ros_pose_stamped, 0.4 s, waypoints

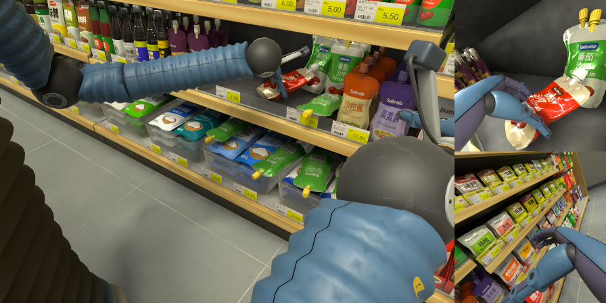R 797 -17 657, 45 86 -26, 89 -46 0, 116, tips 15 -27 139, 23 111 142, 6 111 142, -11 111 137. L 738 581 444, 44 28 -85, 19 -96 -22, 45, tips 15 2 143, 22 -60 142, 6 -55 142, -11 -62 139. Camera 468 -317 866, 10 81 -58, 99 -13 -2
right_pose: {position: {x: 0.7974, y: -0.0174, z: 0.6570}, orientation: {x: -0.678, y: -0.410, z: -0.521, w: 0.317}}
right_gripper: {position: 0.1162}
right_thumb: {thumb_x: 0.0150, thumb_y: -0.0270, thumb_z: 0.1387}
right_index: {index_x: 0.0230, index_y: 0.1107, index_z: 0.1422}
right_middle: {middle_x: 0.0061, middle_y: 0.1110, middle_z: 0.1421}
right_ring: {ring_x: -0.0105, ring_y: 0.1115, ring_z: 0.1375}
left_pose: {position: {x: 0.7376, y: 0.5814, z: 0.4445}, orientation: {x: -0.960, y: -0.067, z: -0.239, w: 0.131}}
left_gripper: {position: 0.0445}
left_thumb: {thumb_x: 0.0147, thumb_y: 0.0023, thumb_z: 0.1430}
left_index: {index_x: 0.0222, index_y: -0.0598, index_z: 0.1418}
left_middle: {middle_x: 0.0061, middle_y: -0.0546, middle_z: 0.1422}
left_ring: {ring_x: -0.0109, ring_y: -0.0619, ring_z: 0.1385}

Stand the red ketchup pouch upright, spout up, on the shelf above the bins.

right_pose: {position: {x: 0.7974, y: -0.0177, z: 0.6571}, orientation: {x: -0.678, y: -0.410, z: -0.521, w: 0.317}}
left_pose: {position: {x: 0.7282, y: 0.5859, z: 0.4568}, orientation: {x: -0.934, y: -0.090, z: -0.317, w: 0.137}}
left_gripper: {position: 0.0298}
left_thumb: {thumb_x: 0.0151, thumb_y: -0.0071, thumb_z: 0.1450}
left_index: {index_x: 0.0216, index_y: -0.0547, index_z: 0.1402}
left_middle: {middle_x: 0.0059, middle_y: -0.0507, middle_z: 0.1406}
left_ring: {ring_x: -0.0108, ring_y: -0.0584, ring_z: 0.1373}
